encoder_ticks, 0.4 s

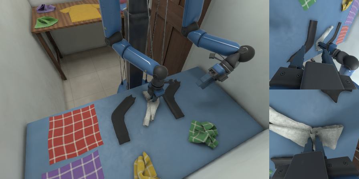R joints -26 -7 95 0 -88 111, 358 -83 767, 0 0 -100, -100 -8 0, 11. L joints 9 5 98 44 -108 0, 452 128 913, -4 -67 -74, -4 -74 67, 51. Torso joints 739. Base. Camera 718 -380 1444, -55 25 -79, 39 92 2
1757,1966,3129,2047,1051,3313,11,2153,2103,3159,2544,823,2042,51,739,0,0,2048

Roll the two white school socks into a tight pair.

1759,1967,3124,2049,1051,3310,5,2153,2104,3159,2544,823,2043,51,739,0,0,2048
